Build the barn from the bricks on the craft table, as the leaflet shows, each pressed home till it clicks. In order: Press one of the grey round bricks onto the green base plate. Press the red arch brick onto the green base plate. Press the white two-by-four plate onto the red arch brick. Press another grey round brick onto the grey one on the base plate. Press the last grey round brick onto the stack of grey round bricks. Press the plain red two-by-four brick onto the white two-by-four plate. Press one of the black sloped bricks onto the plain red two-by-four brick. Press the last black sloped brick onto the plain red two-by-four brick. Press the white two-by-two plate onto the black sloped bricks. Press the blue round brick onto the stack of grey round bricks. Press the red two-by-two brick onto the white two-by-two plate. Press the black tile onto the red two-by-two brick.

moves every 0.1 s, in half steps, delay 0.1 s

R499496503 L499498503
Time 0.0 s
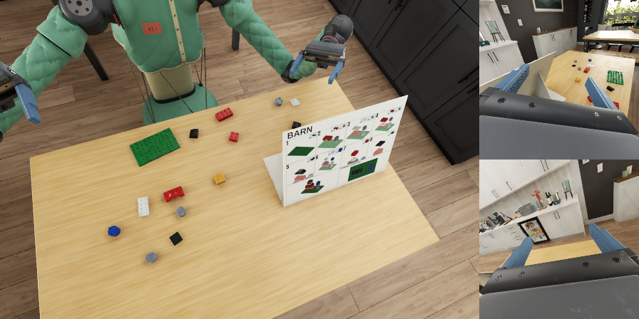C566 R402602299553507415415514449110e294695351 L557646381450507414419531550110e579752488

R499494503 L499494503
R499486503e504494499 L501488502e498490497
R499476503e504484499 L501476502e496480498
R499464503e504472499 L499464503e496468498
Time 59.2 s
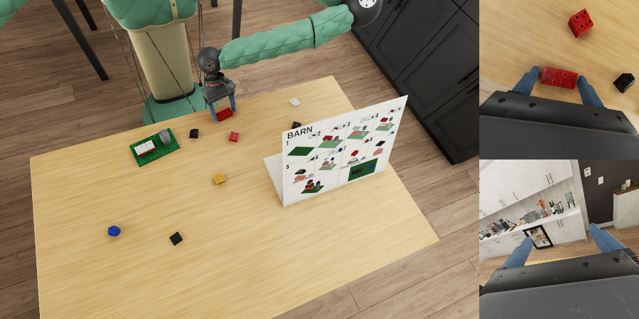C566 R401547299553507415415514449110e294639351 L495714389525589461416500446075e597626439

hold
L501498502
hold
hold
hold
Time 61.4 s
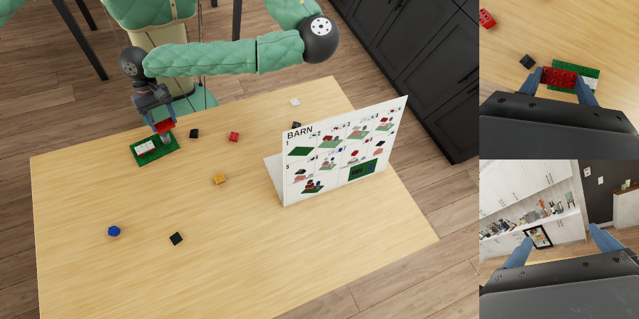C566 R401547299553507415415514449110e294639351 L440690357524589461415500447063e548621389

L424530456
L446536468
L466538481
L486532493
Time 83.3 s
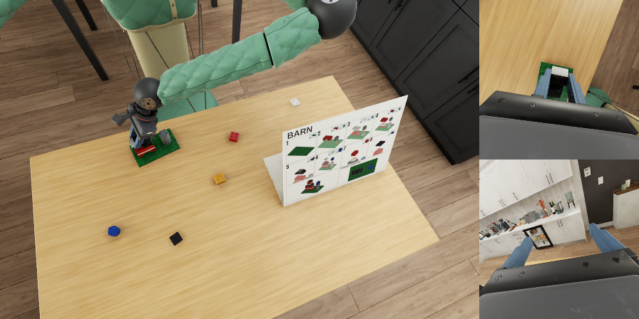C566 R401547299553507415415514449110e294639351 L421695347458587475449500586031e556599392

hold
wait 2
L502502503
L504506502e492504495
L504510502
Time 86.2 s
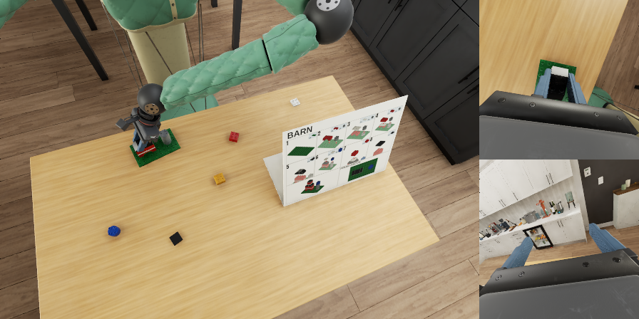C566 R401547299553507415415514449110e294639351 L421701347458587475449500586031e556603392

hold
L499512503
L499502503
L499498503
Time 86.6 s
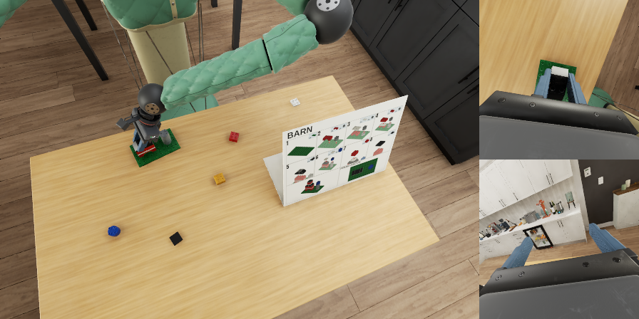C566 R401547299553507415415514449110e294640351 L421701347458587475449500586031e556604392

hold
L501498504
hold
L501498504500500500514
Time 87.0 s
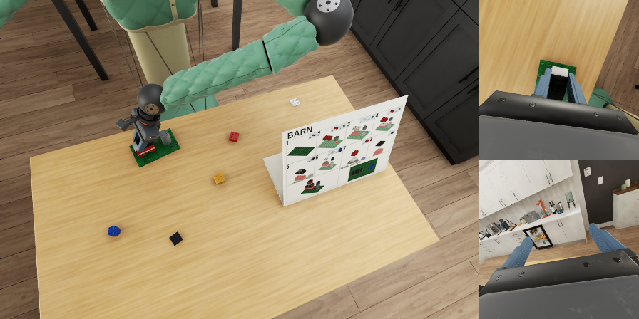C566 R401547299553507415415514449110e294639351 L421701347458587475449500586031e556604392

hold
hold
L501496502
hold
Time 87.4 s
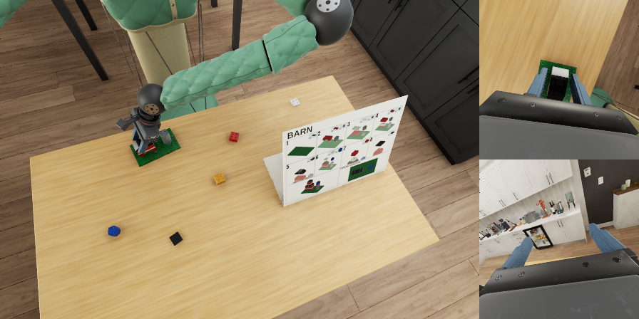C566 R401547299553507415415514449110e294639351 L421701347458587475449500586045e556604392

hold
L501494504
L501484504e492486495
L505470504
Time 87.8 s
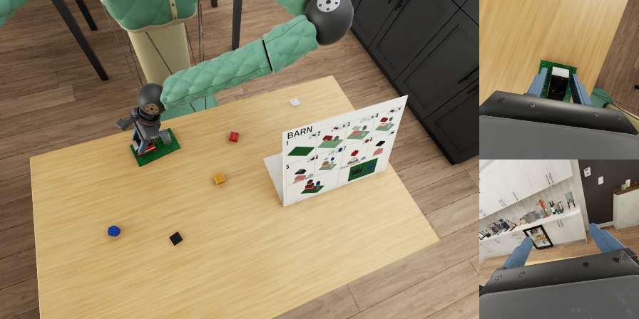C566 R401547299553507415415514449110e294639351 L421701347458587475449500586045e556602392

L526460514500494500500
L554458527500486500509
L581468540500478500500e568490553
L598482548500472500500e579498566
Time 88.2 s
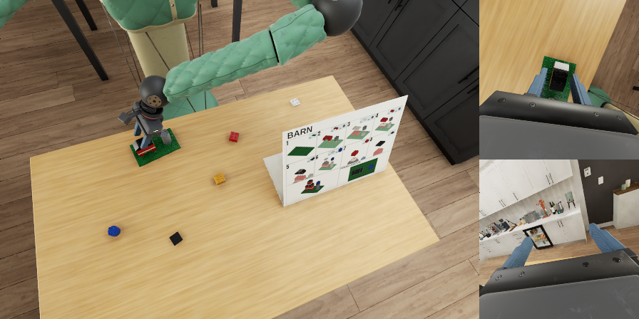C566 R401547299553507415415514449110e294639351 L428693350460587473444500583045e565598399

L606492553500468500500e581506574
L603496552500468500500
L605498551502468499500e575516582
L608500552502468499500e572520589
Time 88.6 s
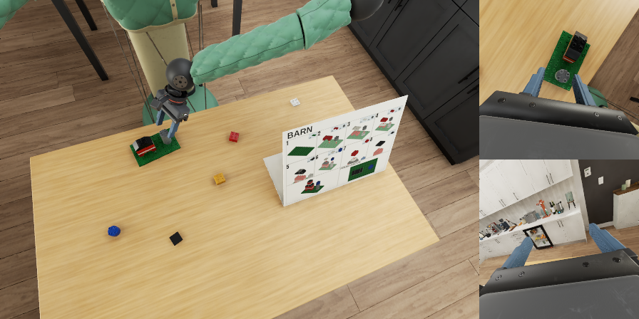C566 R402547299553507415415514449110e294639351 L450692360466587464427500568054e583600416

L605500551499468498500e569516591
L606502553499468498500e569516598
L605502551500468500500e560514599
L608504552502468499500e559512605
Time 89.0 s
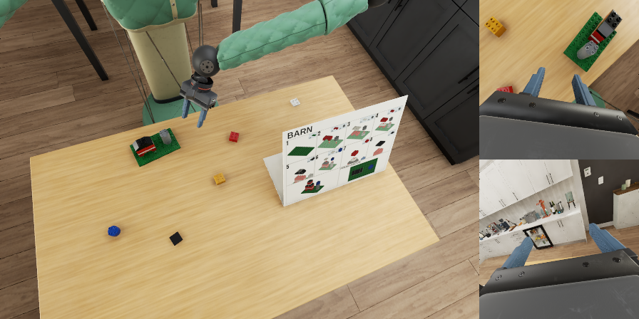C566 R401547299553507415415514448110e294640351 L472692369476587458413500550054e598603437

L608504552502468499500e556510612
L606504553502468499500e547514613
L609504553500466500500e545508621
L606504553500468500500e537504619
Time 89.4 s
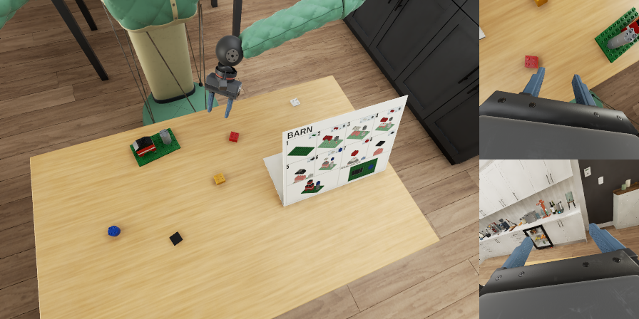C566 R402547299553507415415514448110e294640351 L494693379486588454404500528054e610605462

L605504551500468500500e530506619
L606506553502468499500e524510621
L609506553502468499500e518506622
L607506554499470498500e511504624
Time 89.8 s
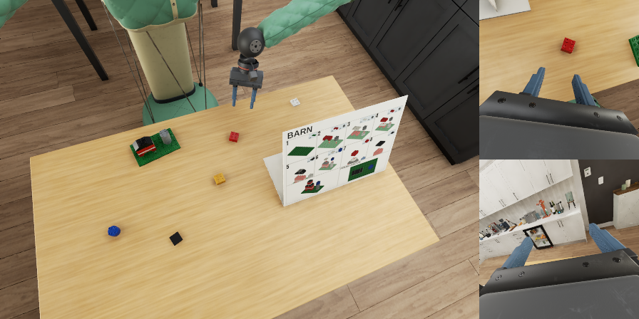C566 R402547299553507415415514448110e293639352 L516695389497588452400500506054e616607488

L610508555499468498500e507502624
L609508553500468500500e499506620
L605508551502470499500e496504610
L608510552502470499500e491504611
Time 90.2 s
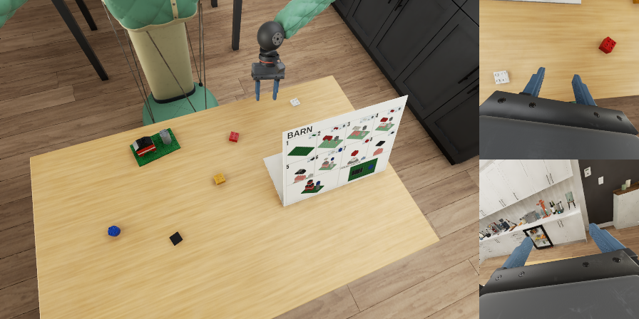C566 R402547299553507415415514449110e294640351 L539697400507588453401500484054e617607515

L605512551500472500500e486502602
L595514548500476500500e485500586
L580514539499480498500
L558516527499486498500
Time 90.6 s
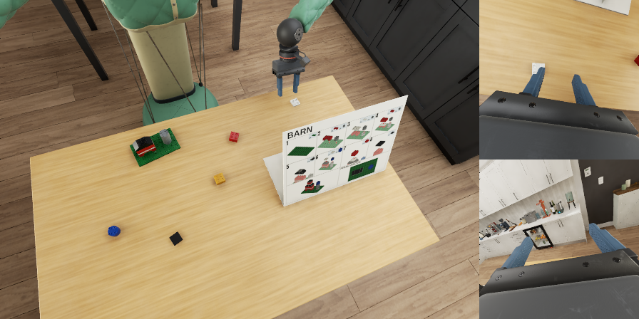C566 R402547300553507415415514449110e294640351 L560699409516588455406500465054e614608535

L537514516502492499500
L522512507502496499500
L508508502
hold
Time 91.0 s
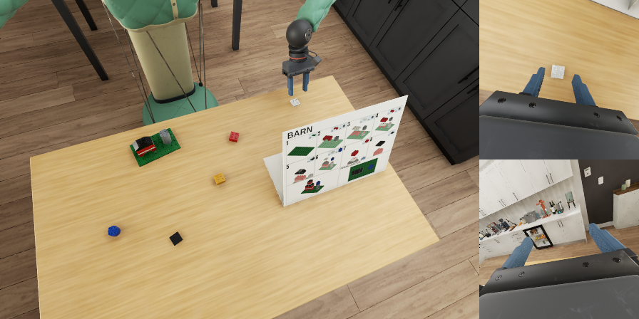C566 R402547299553507415415514449110e294640351 L568703412519588456408500460054e613608539

L498498501
hold
hold
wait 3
L497496499
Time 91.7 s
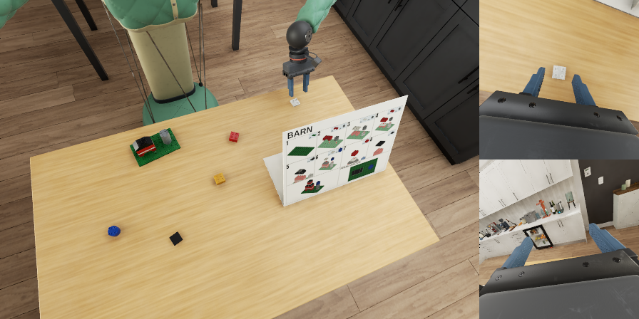C566 R402547299553507415415514449110e294640351 L567703412519588456408500460054e613608539

hold
hold
L498498501
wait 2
L497508499500498500500
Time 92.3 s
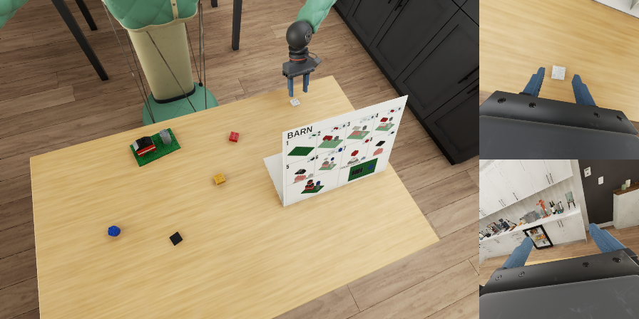C566 R402547299553507415415514449110e294640351 L567703411519588456408500460054e613608538

L497520495500496500500
L499534491500492500500
L502542489500490500500
L503540491
